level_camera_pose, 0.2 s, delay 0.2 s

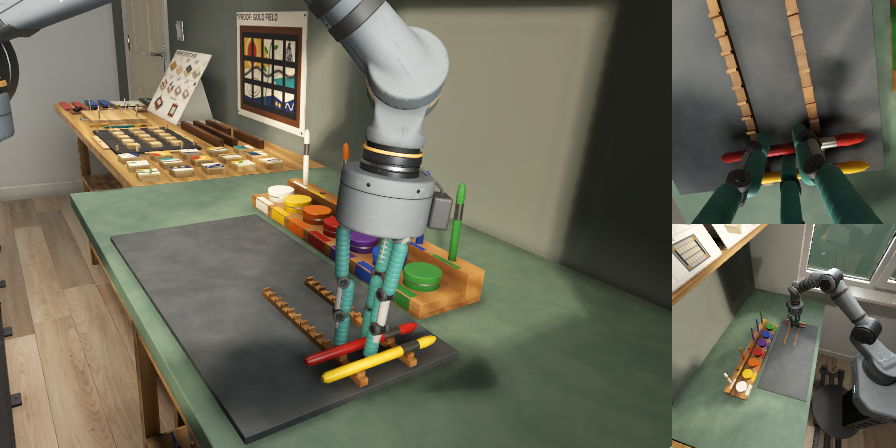R 46 328 524, -9 99 -5, 45 9 89, 29. Base. Camera 1158, 2 34 94, 100 -5 0
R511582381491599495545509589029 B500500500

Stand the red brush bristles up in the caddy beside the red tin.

R511582381491599495545509589000
